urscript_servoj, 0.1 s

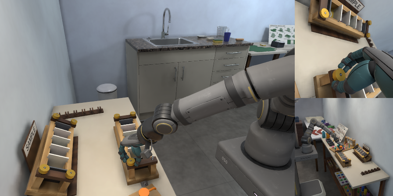R joints -53 41 -66 117 28 19 26, 498 -95 89, 0 0 -100, 65 -76 0, 28, tips 13 19 104, 20 59 105, 6 60 105. Torso joints 507. Base. Camera 586 360 540, -27 -86 -44, -96 29 1
servoj([-0.9196, 0.7179, -1.1543, 2.0370, 0.4915, 0.3331, 0.4608])
rq_move(166)
set_thumb([0.013, 0.019, 0.104])
set_index([0.020, 0.059, 0.105])
set_middle([0.006, 0.060, 0.105])
set_torso([0.507])
set_base([0.000, 0.000, 0.0000])

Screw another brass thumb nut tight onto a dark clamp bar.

rq_move(189)
set_thumb([0.013, 0.023, 0.104])
set_index([0.020, 0.054, 0.105])
set_middle([0.006, 0.056, 0.105])
set_base([0.000, 0.000, -0.0005])
